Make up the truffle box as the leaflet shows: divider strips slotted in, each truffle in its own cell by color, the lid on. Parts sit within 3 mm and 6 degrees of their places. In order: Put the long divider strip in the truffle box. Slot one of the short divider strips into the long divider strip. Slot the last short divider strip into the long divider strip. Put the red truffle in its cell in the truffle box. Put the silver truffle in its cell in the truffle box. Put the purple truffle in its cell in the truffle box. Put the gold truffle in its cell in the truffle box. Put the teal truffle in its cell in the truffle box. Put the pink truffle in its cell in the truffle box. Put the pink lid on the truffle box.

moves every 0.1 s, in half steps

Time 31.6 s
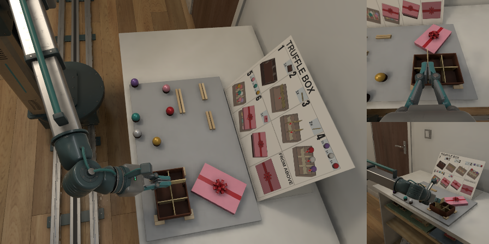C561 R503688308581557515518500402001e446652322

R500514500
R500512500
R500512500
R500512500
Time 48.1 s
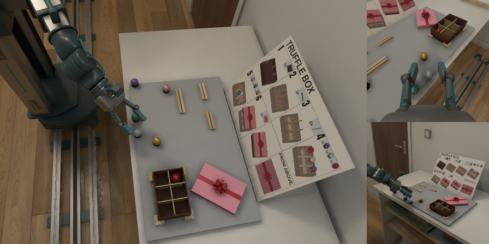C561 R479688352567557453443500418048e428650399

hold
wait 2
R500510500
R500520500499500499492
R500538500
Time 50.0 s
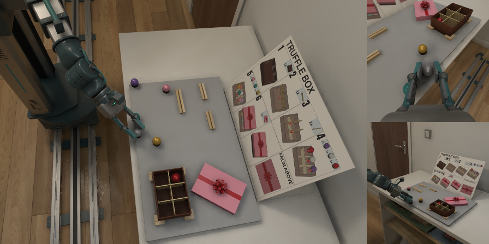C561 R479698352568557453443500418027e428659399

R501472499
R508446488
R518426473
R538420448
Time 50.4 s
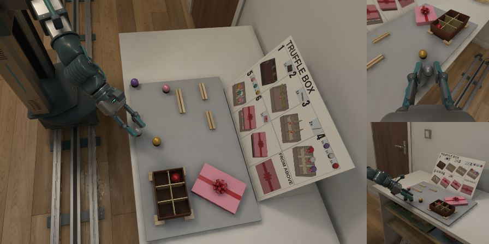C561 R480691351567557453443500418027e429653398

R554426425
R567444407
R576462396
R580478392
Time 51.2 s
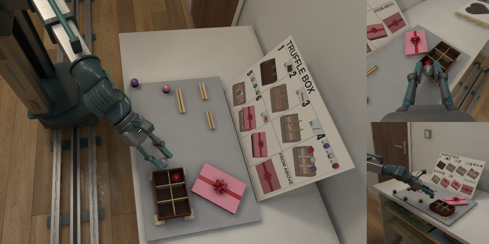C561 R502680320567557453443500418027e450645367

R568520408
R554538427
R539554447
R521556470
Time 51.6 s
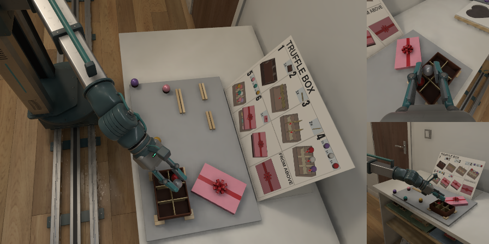C561 R511685307567557453443500418027e459650354

R509548487
R502530494
hold
R500506500
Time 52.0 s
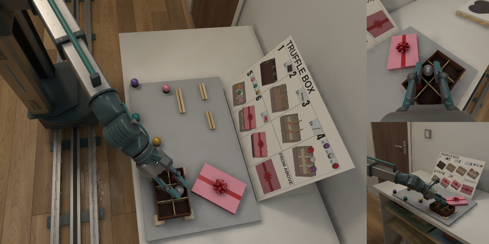C561 R513692305568557453443500418027e461655352

hold
hold
R500500500
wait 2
R500500500500500500504
hold
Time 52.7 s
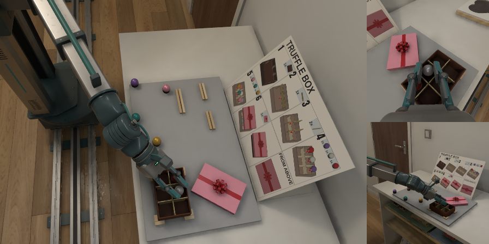C561 R513692305568557453443500418028e461655352

hold
hold
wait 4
R500494500498500496500
R501488501495500488496
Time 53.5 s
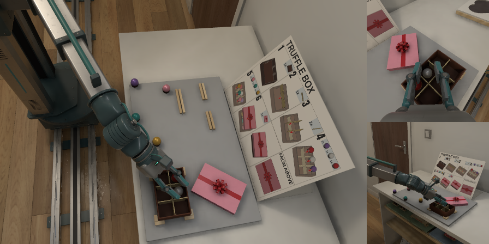C561 R513692305568557453443500418031e461655352

R503486500487504475500
R504486501481508464491
R503490500480518466500
R500494500480524471500
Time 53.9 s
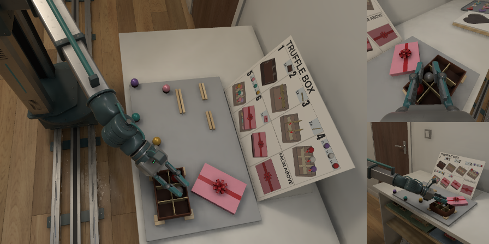C561 R513689305574541447440503420022e458661356

R499496499482530478500
R499498499485532481494
R499502499489530488500
R499502499495528493500
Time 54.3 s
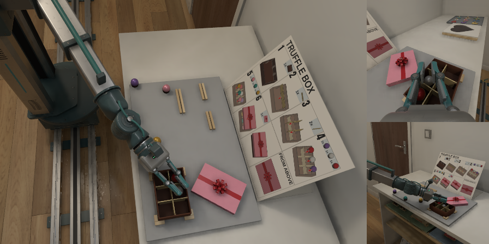C561 R513689305568528432428503430016e461667363

R500500500498524496500
R500498500500522497500
R500500500501520499500
R499504501501520501500
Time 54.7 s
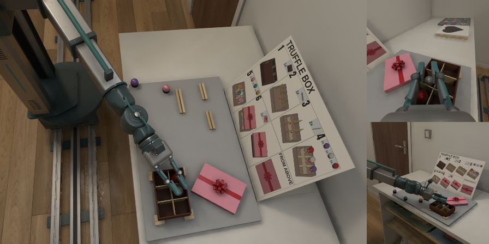C561 R513689305559526423420504440016e465668368

R499502501501520501500
R500502500501520501500
R501500501503522500494
R500500500509534502500
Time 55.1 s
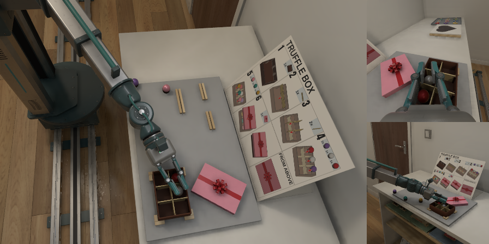C561 R513689305550526417414504449016e469668370

R499500501515548508500
R499504501528556514497
R499508504545556521500
R499510507559548523495
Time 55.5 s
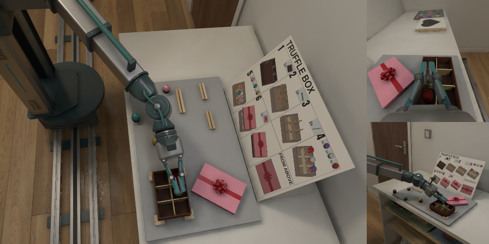C561 R513689305524539411403504476004e482662373

R501512511571532523500
R504508514569518516500
R506504511557508511500
R505502507541502505500
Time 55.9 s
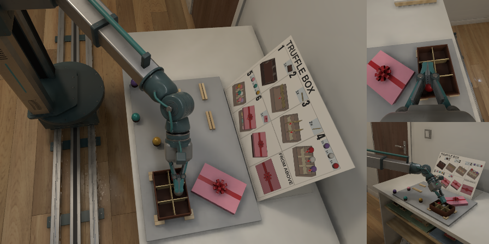C561 R513691306506570429400500491000e492648365

hold
R501500501
hold
hold
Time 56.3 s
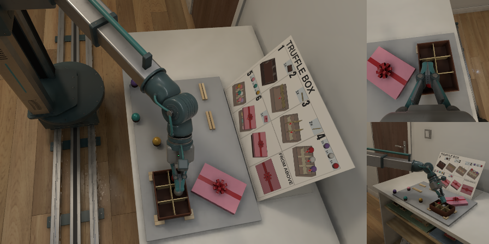C561 R513691307506577436400500491000e493645361

hold
R500502500
R500506500
R500510500
R500514500
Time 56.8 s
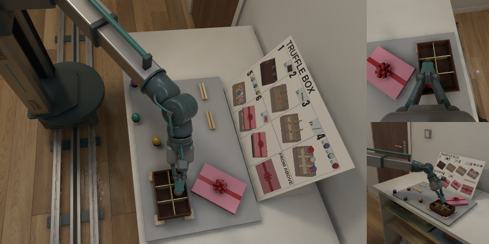C561 R513692307506577436400500491000e493645361

R500514500
R500512500
R500510500
hold
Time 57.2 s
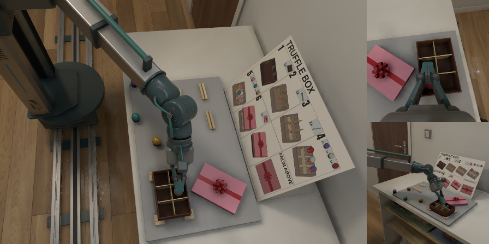C561 R513694307506577436400500491000e493647361

R499504499
R498502496
R498500493
R499500492
R499502492
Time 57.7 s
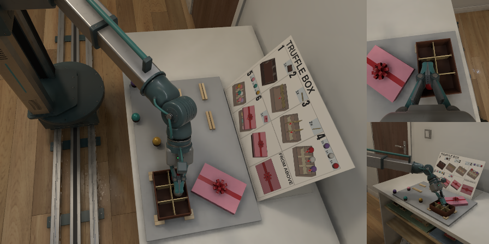C561 R513694306506577436400500491000e493648360

hold
R501502496
hold
hold
hold
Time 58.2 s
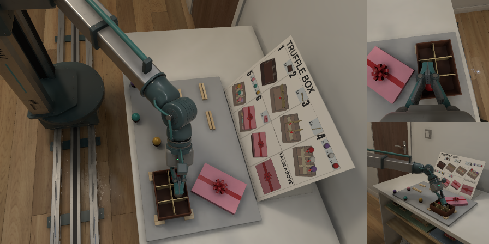C561 R513694305506577436400500491000e493648360

R500492500
R500482500500500500514
R500478500500500500513
R499478501500500500528
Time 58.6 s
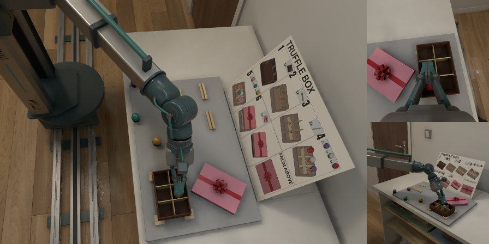C561 R513692305506577436400500491002e493646360

R500484500
R500488500500500500527
R500490500
hold
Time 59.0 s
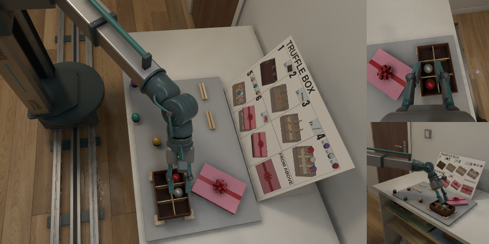C561 R513689305506577436400500491034e493644360

R500496500
hold
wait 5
R495498512500502500500
R488496529497504500505
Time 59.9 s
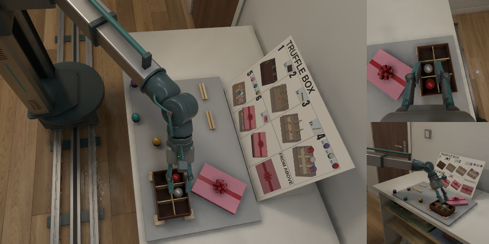C561 R513689306506577436400500491034e493643360

R475494561494506500500
R463490590493508499503
R453488613492510501500
R445484628490512499500
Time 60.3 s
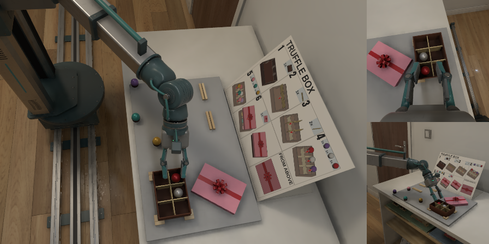C561 R508688318503574433400500495036e489643373

R443484634490512499500
R443484637490512499504
R443484637492512501500
R443484637490512502505
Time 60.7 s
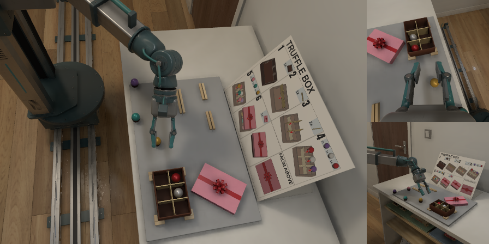C561 R499685340499571429400500502037e481642396

R443484637490514502500
R443484637489514501500
R444486635489514501500
R444488632492512501504
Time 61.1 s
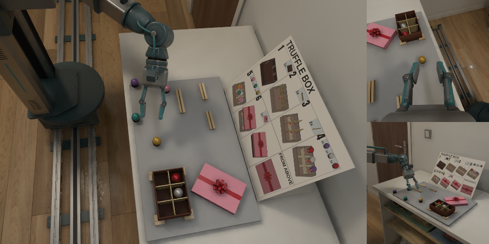C561 R490683362493566425400500509042e474642418

R444492629492512501500
R447494626492512501500
R448500622490512502500
R450504619492510503500
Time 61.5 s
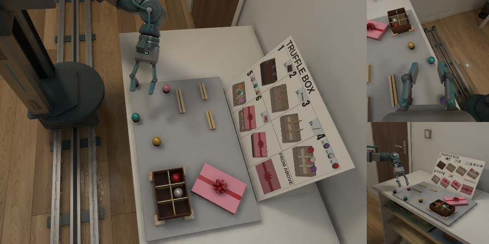C561 R482681383488562423401500515046e467643438

R453514610493510502500
R456524600493510502505
R468532576
R479534548
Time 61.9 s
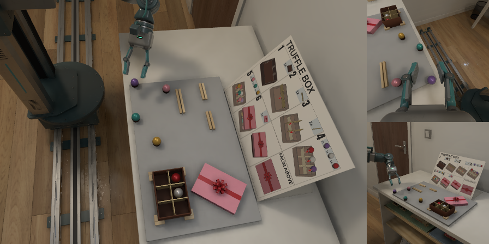C561 R475684399484558421402500520046e461646454

R490526523
R496516510500502500505
R500506503500502500505
R500502500500500500505
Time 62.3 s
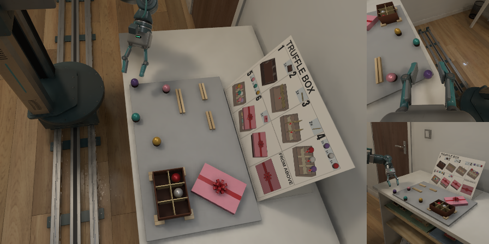C561 R474688402483558420402500521051e461649456

R500500500500500500497
hold
hold
hold
hold
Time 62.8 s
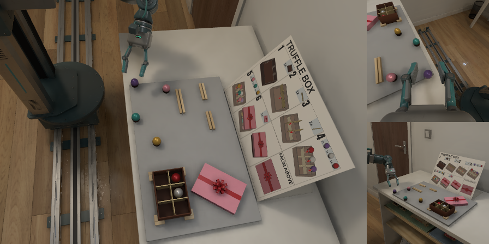C561 R474688402483558420402500521048e461649456

R500510500
R501520499500500500492
R501538499
R503550500500500500489
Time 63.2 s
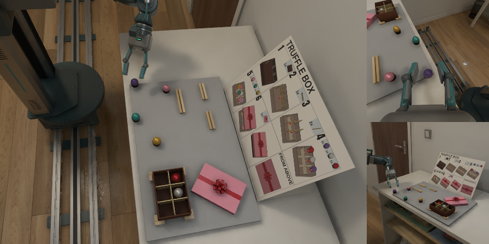C561 R474691402483558420402500521041e461651456

R501550501
R501540501
R500524500
hold
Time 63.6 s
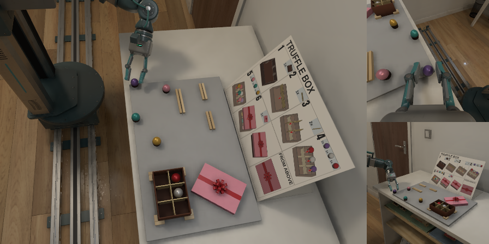C561 R474698402483558420402500521037e461657456

hold
R500502500501500501489
hold
hold
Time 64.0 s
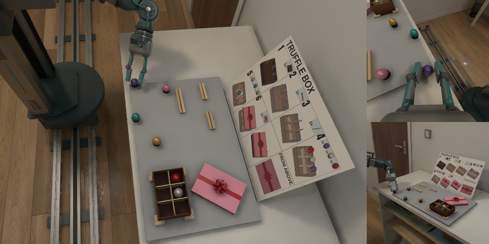C561 R474698402482558421402499521027e462657456

hold
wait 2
R500486500
R501470499499500499500
R505440488496498496500
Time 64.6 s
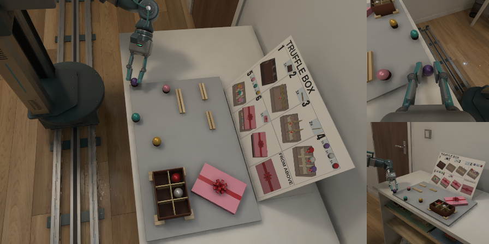C561 R474696402482558421402499521027e462656456

R511418472490494494500
R522408442481486488500
R533414414474478485500
R542432390469470481500
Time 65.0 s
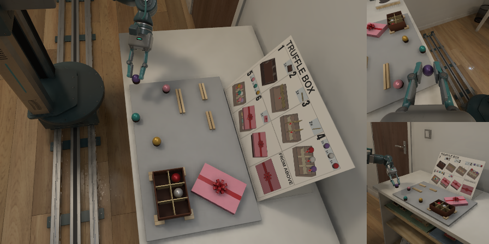C561 R477683395490552415401506515027e460648452

R548452377468466479500
R550470368469460481500
R552484367471458485500
R553494365475456489500
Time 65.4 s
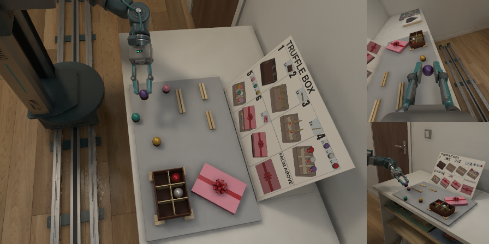C561 R484676374513537408402517494027e456650439

R553500365478454494500
R553500365483452498500
R552502367486452501500
R552502367488450505500
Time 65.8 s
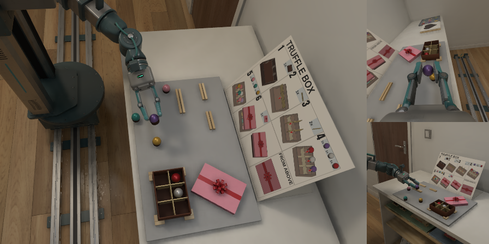C561 R493676352536527411407517468027e454654419

R552502367488450505500
R553502365488448508500
R553500365489448506500
R552500367493448507500
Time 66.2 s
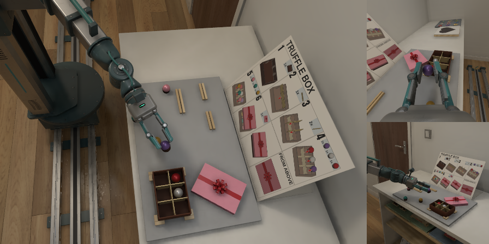C561 R501676331559523422419511442027e452657394

R550502368499448510500
R548508374510452519500
R545516380517458529500
R540526386524470540500
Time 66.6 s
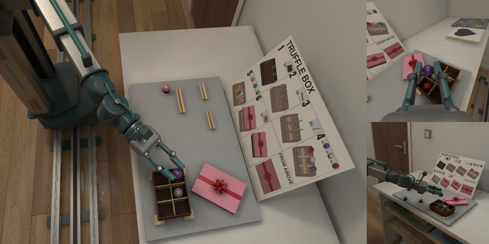C561 R510677311575530442437507423027e453655364

R533536393524480548500
R523552416520490547500
R513568440512496538500
R505568467506500524500
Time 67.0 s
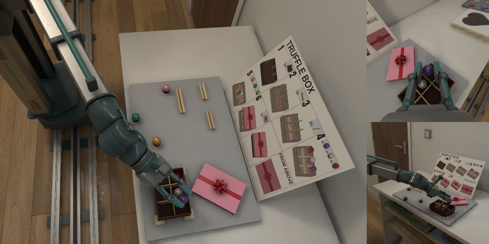C561 R514684296570554453443502418027e461650344

R502558486
R501536496
hold
R500508500
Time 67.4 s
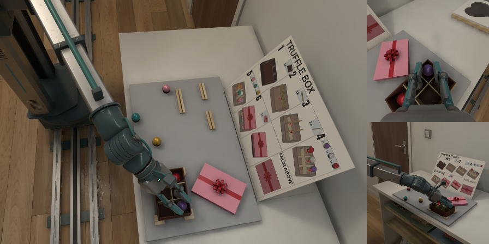C561 R515691294567558453443500418027e463654341

hold
hold
hold
hold
R500500500500500500504
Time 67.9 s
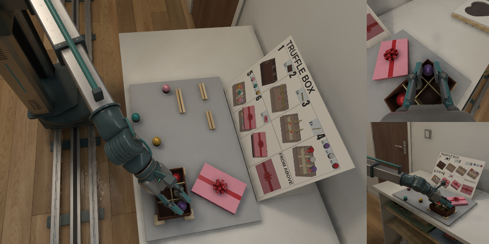C561 R515692294567558453443500418027e463655342

hold
hold
hold
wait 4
R500494500503494503497
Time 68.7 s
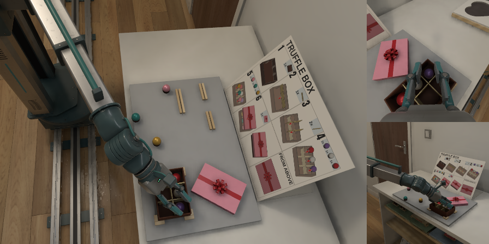C561 R515692294567558453443500418031e463655342

R500488500505486507485
R499488499508468515500
R496494499510450522480
R494498498511436526500
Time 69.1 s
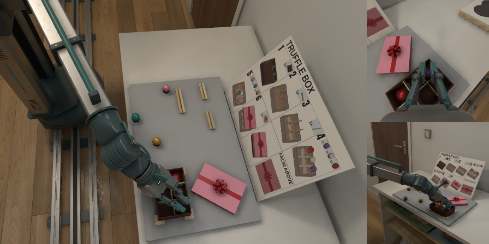C561 R514690294568564465455499411005e463651335

R491502498512432529495
R491504498509442526500
R493502499505456521500
hold
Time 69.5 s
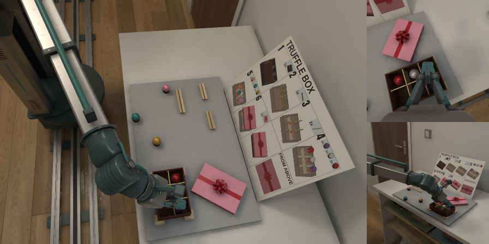C561 R513691294565575491486500401000e464646321

hold
hold
hold
hold
R500502500
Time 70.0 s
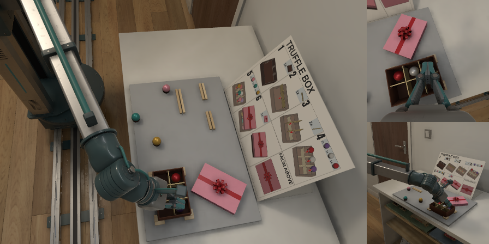C561 R513691294564577494491500400000e464645319

R500508500
R500512500
R500516500
R500514500
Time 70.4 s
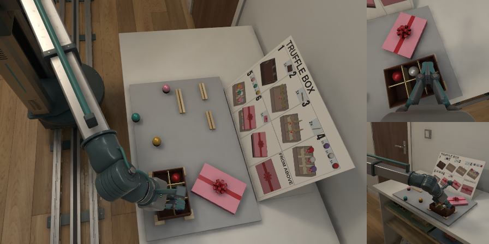C561 R513693294564577494491500400000e464646319

R500512500
R500508500
hold
R503502500
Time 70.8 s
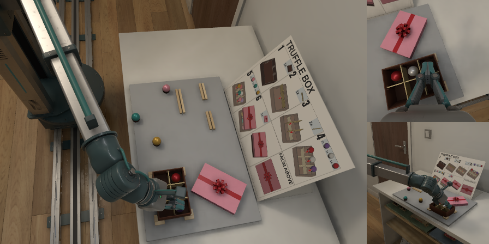C561 R513694294564577494491500400000e464648319

R506502500
R507502498
R510502498
hold
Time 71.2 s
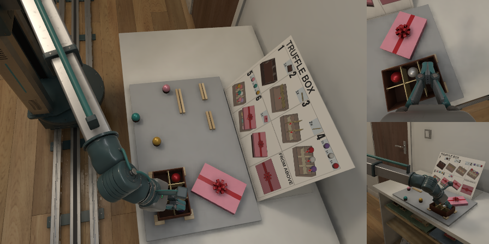C561 R514694294564577494491500400000e465648319

R507502498
hold
hold
hold
R500492500
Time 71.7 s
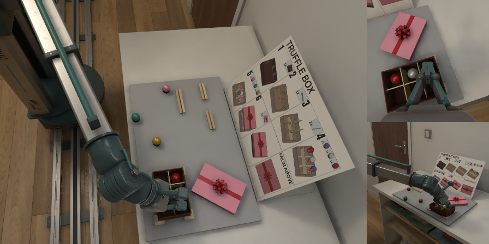C561 R514694293564577494491500400000e466648318

R500482500500500500514
R500478500500500500513
R499478501500500500528
R500484500
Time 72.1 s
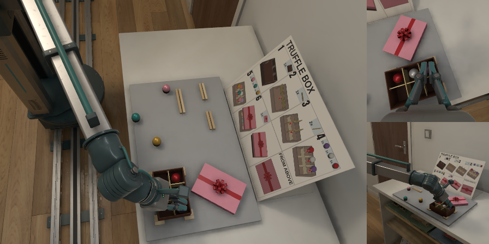C561 R514691294564577494491500400009e466645318

R500488500500500500530
R500490500
hold
hold
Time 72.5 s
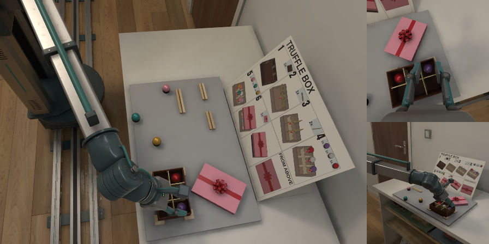C561 R514689294564577494491500400033e466644319

hold
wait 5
R497496513500502497500
R490494529500506494503
R479486559499512492500
